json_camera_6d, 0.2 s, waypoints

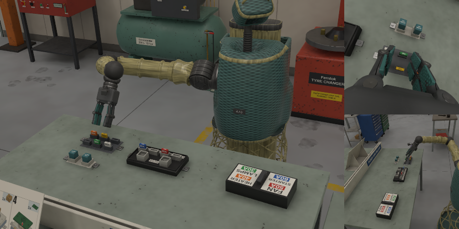R -304 32 1929, -21 97 -7, -89 -17 42, 44. Base. Camera 1049, -5 -88 -48
{"arm": {"position": [-0.304, 0.032, 1.929], "rotation": [-0.393, -0.149, -0.907, -0.894, -0.167, 0.415], "gripper": 0.044}, "base": [0.000, 0.000, 0.000]}

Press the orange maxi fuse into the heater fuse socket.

{"arm": {"position": [-0.357, 0.044, 1.975], "rotation": [-0.391, -0.142, -0.909, -0.894, -0.175, 0.412], "gripper": 0.044}, "base": [0.000, 0.000, 0.000]}
